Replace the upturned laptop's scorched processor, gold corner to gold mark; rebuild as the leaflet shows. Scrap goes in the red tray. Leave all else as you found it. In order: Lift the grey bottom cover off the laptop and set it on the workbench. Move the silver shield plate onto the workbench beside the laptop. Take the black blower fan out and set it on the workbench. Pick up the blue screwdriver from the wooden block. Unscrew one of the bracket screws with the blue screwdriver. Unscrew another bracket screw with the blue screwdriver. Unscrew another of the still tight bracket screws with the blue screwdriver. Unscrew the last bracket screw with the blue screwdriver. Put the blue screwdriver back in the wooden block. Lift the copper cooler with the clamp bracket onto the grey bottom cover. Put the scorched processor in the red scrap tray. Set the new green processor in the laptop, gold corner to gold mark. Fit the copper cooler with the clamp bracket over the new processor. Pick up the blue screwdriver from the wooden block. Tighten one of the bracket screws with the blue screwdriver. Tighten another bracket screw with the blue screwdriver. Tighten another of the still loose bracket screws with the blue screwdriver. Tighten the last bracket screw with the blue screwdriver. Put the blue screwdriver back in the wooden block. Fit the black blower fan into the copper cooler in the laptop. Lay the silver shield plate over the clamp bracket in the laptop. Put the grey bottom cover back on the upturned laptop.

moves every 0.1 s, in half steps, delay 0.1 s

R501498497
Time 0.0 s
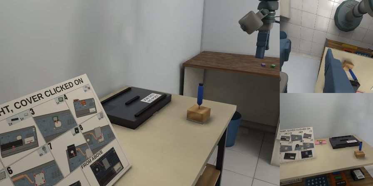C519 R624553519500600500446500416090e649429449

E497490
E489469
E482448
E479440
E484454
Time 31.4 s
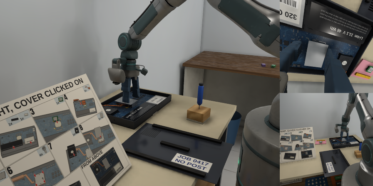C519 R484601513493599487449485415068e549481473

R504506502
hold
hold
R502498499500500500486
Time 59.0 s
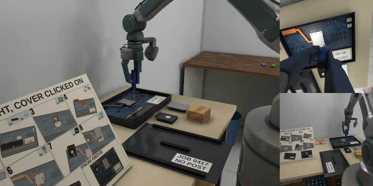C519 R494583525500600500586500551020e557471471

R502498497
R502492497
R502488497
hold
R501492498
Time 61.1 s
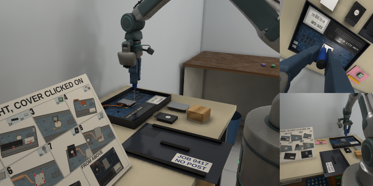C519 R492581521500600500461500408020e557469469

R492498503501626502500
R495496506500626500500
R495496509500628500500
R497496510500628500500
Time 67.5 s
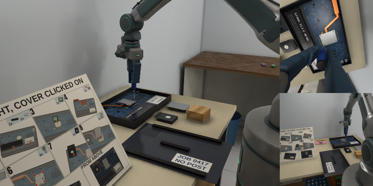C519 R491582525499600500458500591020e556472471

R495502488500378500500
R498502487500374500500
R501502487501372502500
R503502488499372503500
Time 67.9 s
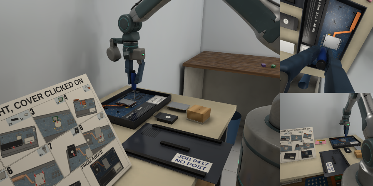C519 R490582523500600500408500540020e555473470

R506502489498372502500
R508504490500372500500
R508504492500372500500
R510504494500372500500
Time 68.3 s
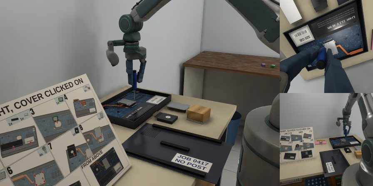C519 R491582521500600500411500455020e555471469

R511504496499372502500
R512504499500372503500
R512504501501372502500
R511504502500372502500
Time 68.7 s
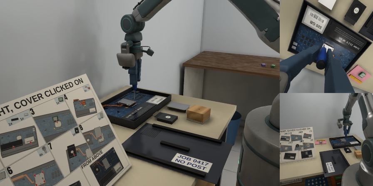C519 R493582520500600500478500402020e557470469

R510504504500372500500
R509504506500372500500
R507504508502372501500
R505504509502372501500
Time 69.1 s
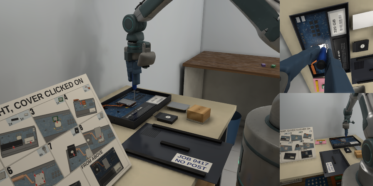C519 R494582522500600499561499421020e557470470

R502504509501372502500
R500504509501372502500
R496504509502372501500
R494502506502380502500
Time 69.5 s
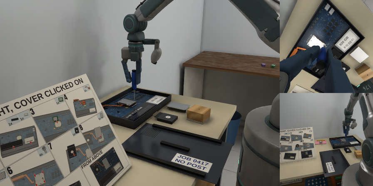C519 R495582524500600499600500497020e558470471

R495496503502420502500
R500490500501466503500
R501488498
R501490498
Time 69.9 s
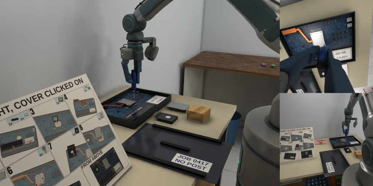C519 R494582525500600500586500551020e557471471

hold
hold
R504496493500550500500
R506496490501600498500
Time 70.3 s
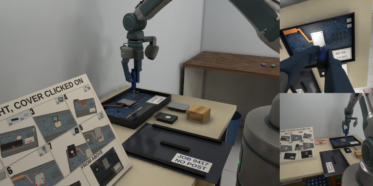C519 R494581525500600500586500551020e558470471

R506496487501626498500
R503498486500626498500
R500498486500626500500
R497496488500626500500
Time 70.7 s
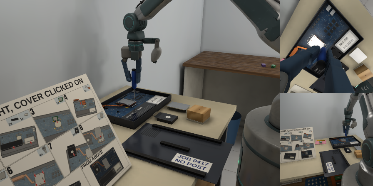C519 R495581523500600500598500478020e558469470

R497496488500626500500
R494496489500626500500
R492498491500626500500
R492496494500626500500
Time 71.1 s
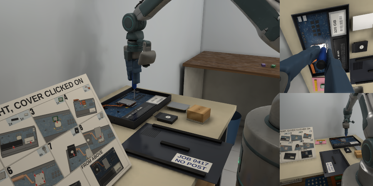C519 R494581521500600500546500411020e558469469

R492498498500628500500
R490498500500628500500
R490498502500626500500
R493498503500626500500
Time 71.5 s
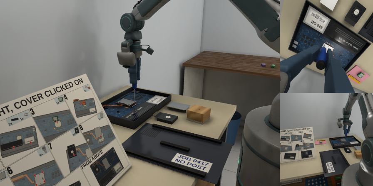C519 R492581521500600500460500408020e556470469

R494496505501626502500
R495496506501628501500
R498496508500628500500
R500498508501628498500
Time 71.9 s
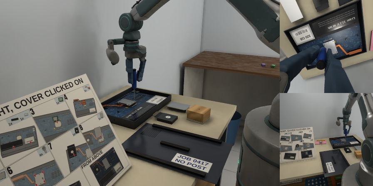C519 R490581522500600500404499472020e556471469

R501498510500626498500
R504498510502626500500
R506498509502626499500
R509500506502618499500
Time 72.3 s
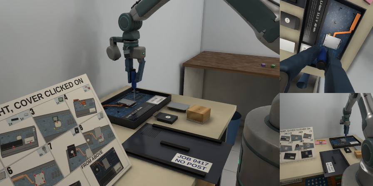C519 R490581524500600500418500557020e555472471

R506504503500576500500
R503508499500522500500
R498506495500454500500
R495504491500404500500
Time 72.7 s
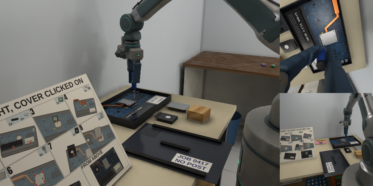C519 R491582525500600500459500591020e556472471

R495504488502378501500
R498504487500372500500
R499504488498372501500
R502504488498372501500
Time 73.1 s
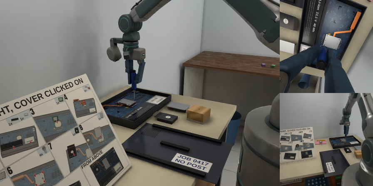C519 R490582523500600501408500540020e555472470

R506504489498372502500
R506504490500372502500
R508504492500372502500
R510504494500372500500
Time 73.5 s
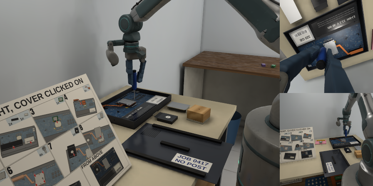C519 R490582521500600500411500455020e555471470

R511504493500370503500
R512504496501370502500
R511504499501372502500
R511504502500372500500
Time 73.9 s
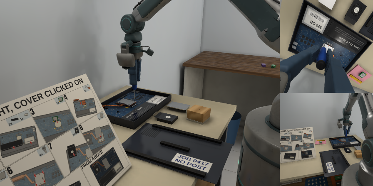C519 R492582520500600500478500402020e556470469

R510504504500372500500
R509504506500372500500
R507504508500372500500
R506504509500372500500
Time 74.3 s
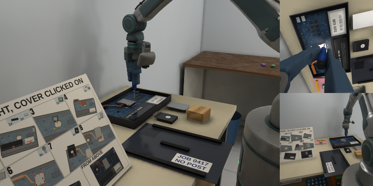C519 R494582521500600500561500421020e557469469

R504504507501372502500
R502504508501372502500
R498504509502370501500
R496504508502378502500
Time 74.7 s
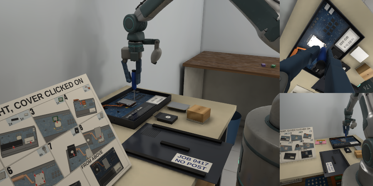C519 R495582523500600499600500496020e557470470

R497496504502420502500
R500490500502466501500
hold
hold
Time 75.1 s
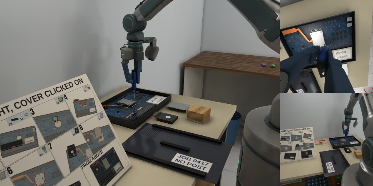C519 R494582525500600500586500551020e557471471

R501496498
hold
hold
R504496493499550502500
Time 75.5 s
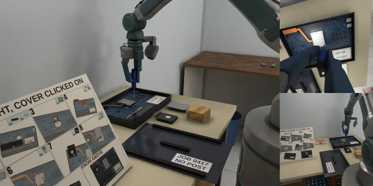C519 R494581525500600500586500551020e557470470

R506496490499600502500
R506496487500626500500
R503496488498626498500
R498496488500626498500
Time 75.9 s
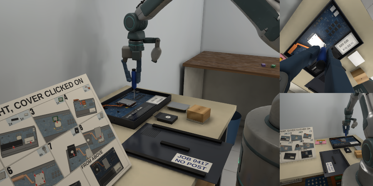C519 R495581523500600500599500489020e558469470

R497496488500626498500
R497496488500626500500
R494496489500626500500
R491498492500626500500
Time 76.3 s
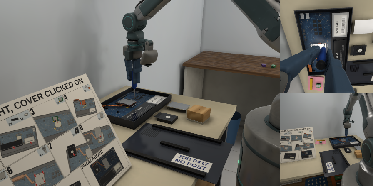C519 R494581521500600500555500416020e558469469

R491498495500626500500
R492498498500628500500
R492496500500628500500
R490498502500628500500
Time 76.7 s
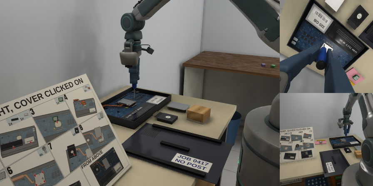C519 R492581521500600500470500404020e557469469

R493498503500626500500
R494498505500626500500
R496496507500626500500
R498496508501628498500
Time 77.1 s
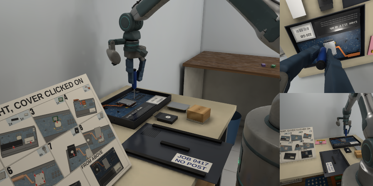C519 R490581522500600500408499462020e556471469

R500498508501628498500
R502498508502626500500
R504498510502626500500
R507498508500626500500
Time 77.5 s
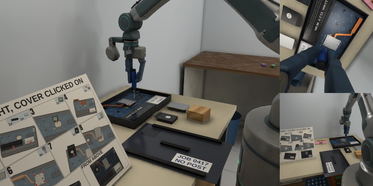C519 R490581524500600500412500547020e555472470

R507500507500618500500
R506504503500576500500
R503506499501522498500
R498506495500454500500
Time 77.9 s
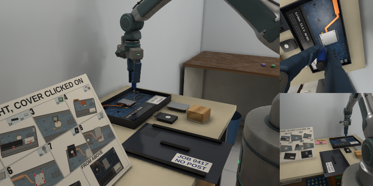C519 R491582525499600500460500591020e556472471

R495504491500406500500
R495504488500378500500
R498504487501372501500
R501504487500372503500
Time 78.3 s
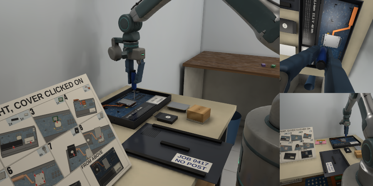C519 R490582524501600500413500550020e555473471

R502504488498372501500
R504504489498372500500
R506504488500372500500
R509504490500372502500
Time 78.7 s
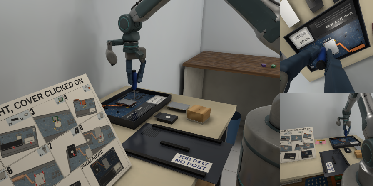C519 R490582522500600500406500465020e555472470

R511504492499372502500
R511504496499372502500
R510504497500372500500
R511504499500372500500
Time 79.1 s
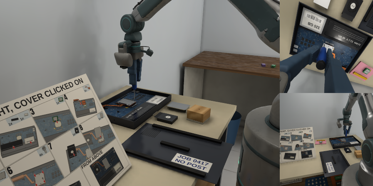C519 R492582521500600500468500405020e556470469

R510504500500372502500
R510504504500372502500
R509504504502372502500
R508504506500372500500
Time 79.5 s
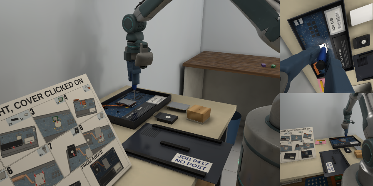C519 R494582521500600499552500415020e557470469

R507504508502372501500
R504504507501372502500
R502504508501372502500
R498504509500372502500
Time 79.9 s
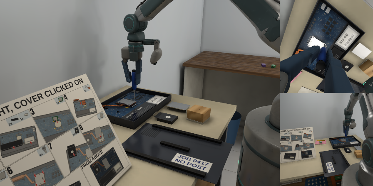C519 R495582523500600499599500486020e558470470

R496502508502380502500
R497496504502422502500
R500490500502468501500
R501488498502494501500
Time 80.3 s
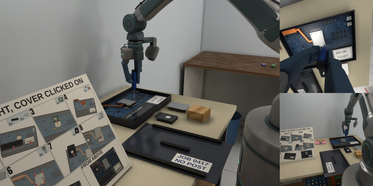C519 R494582525500600499586500550020e557471471

R501490498
hold
hold
R503498495500550500500
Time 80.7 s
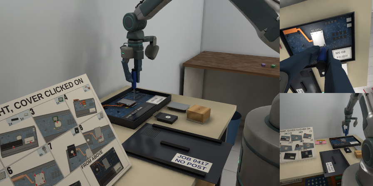C519 R494581525500600500586500551020e558470470

R504496489500598500500
R504496486500626500500
R503496486500626500500
R500498488498626498500
